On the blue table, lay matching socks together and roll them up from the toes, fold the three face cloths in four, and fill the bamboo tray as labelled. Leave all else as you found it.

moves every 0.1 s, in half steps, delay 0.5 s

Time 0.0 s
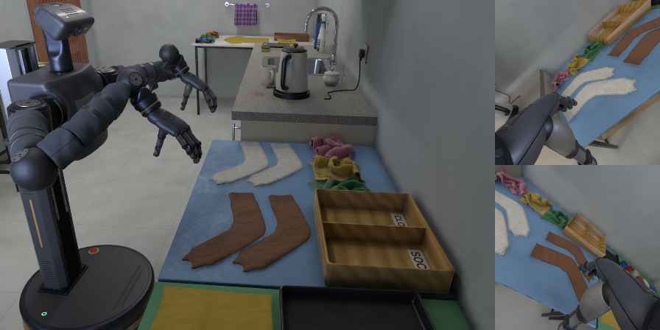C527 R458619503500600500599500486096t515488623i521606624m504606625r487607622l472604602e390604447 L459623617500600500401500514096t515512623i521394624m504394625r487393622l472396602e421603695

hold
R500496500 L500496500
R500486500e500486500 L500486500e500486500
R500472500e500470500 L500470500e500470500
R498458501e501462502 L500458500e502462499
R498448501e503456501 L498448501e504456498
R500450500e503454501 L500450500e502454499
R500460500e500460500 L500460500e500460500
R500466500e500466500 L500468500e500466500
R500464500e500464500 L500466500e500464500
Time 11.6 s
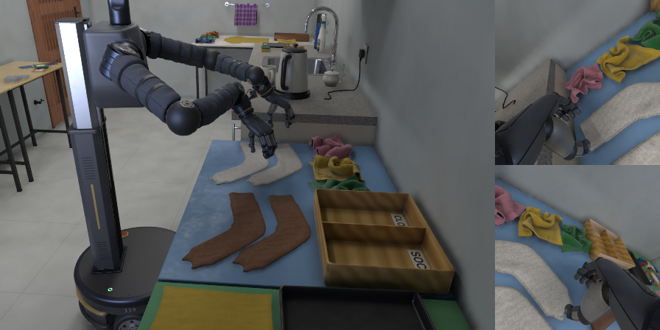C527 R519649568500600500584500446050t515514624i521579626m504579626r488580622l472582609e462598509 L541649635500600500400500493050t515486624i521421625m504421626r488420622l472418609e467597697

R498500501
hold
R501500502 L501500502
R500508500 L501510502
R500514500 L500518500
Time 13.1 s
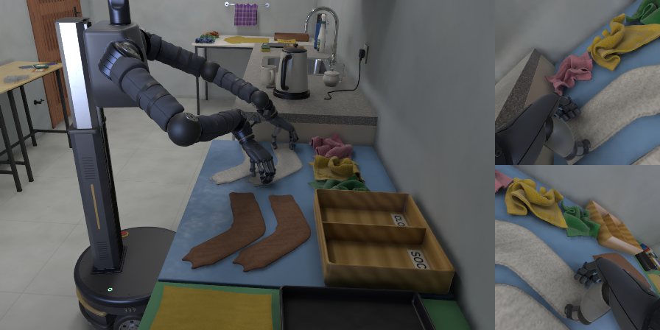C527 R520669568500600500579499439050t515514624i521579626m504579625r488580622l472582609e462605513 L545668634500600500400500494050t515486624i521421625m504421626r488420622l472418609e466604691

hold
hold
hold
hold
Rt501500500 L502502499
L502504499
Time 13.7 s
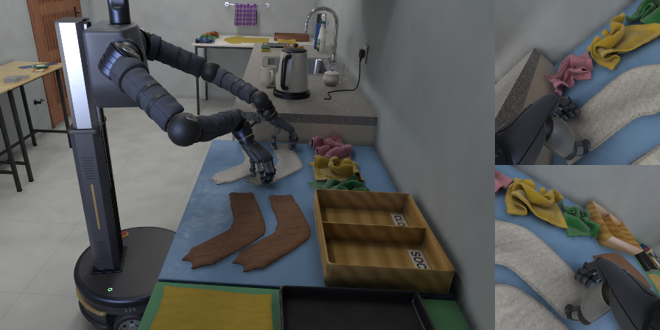C527 R520669568501600500579499439050t515514624i521579626m504579625r488580622l472582609e462605513 L545668634500600500400500494050t515486624i521421625m504421626r488420622l472418609e466604691

Rt501504500i500496500m500496500r500496500l500497500 Lt500496500i500504500m500505500r500504500l500503500
Rt500512500i500488500m500488500r500488500l500489500 L500502500t500488500i500512500m500512500r500512500l500511500
Ri500488500r500488500l500489500 L500502500r500512500l500511500
Rt501508499i500496499m500498499r500495500l500494500 Lt500492499i500504500m500502499r500506500l500506500
R499508498t502524493i500488497m500494498r500495500l500495500 L500504500t502476493i500511497m500506498r500505500l500505500
R499506498t504537485i499480494m500490497r500496500l500495500 Lt504463485i499519494m500510496r500505500l500505500
Rt504537483i499479493m500488496 Lt504465484i499520493m500512496
R500504500t503520491i500487496m500492498r500495500l500495500 L500502500t502482492i500512496m500509498r500505500l500505500
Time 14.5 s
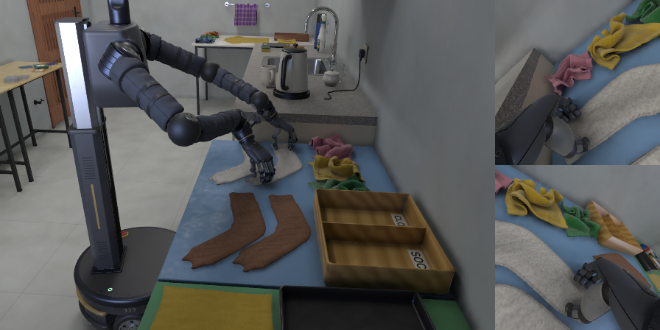C527 R520669568501600500579499439033t515522624i521570626m504570625r488570622l472573609e462605513 L545669634500600500400500494032t515477624i521430625m504430626r488429622l472427609e466605691

Rt502510497i500490497m500496500r500495500l500495500 L500502500t501491497i500510497m500505500r500504500l500505500
R500504500t501503500i500493498m500498501r500495500 L500504500t500498500i500507499m500502501r500504500
R500506500t500497502i499495499m500499501r500496500l500496500 Lt499503502i500505499r500504500l500504500
Rt499494503i500496500r500496500l500496500 Lt499505503i500504500r500504500l500504500
Rt500497502i500495499m500499500 Lt500501501i500505499m500502500
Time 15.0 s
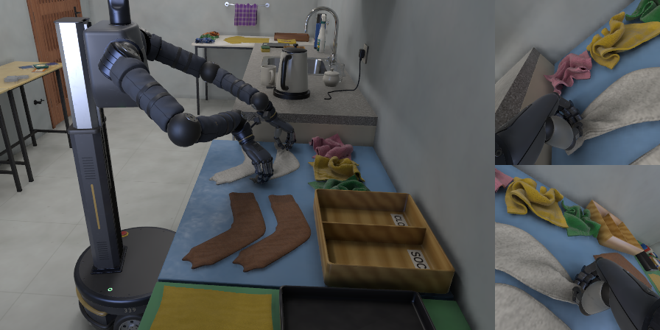C527 R520669568501600500579499439000t517547618i521560623m504561622r488563622l472565609e462605513 L545669634500600500400500494000t517453618i521439623m504439623r488437622l472435609e466605691

Rt502512495i500489497m500495499 L500506500t501487495i499510497m500505499r500502500
Rt504527485i499483493m501491497r500499500 Lt504473485i499517493m501509497r500502500l501501500
Rt504528484i499482492r500499500l501499500 Lt504471483i499518492m501509496l501501500
Ri499481492m501492497r500498500l501498500 Li499519492m500509497r500502500l500502500
Rt505527485 L501506502t504471483i499520492
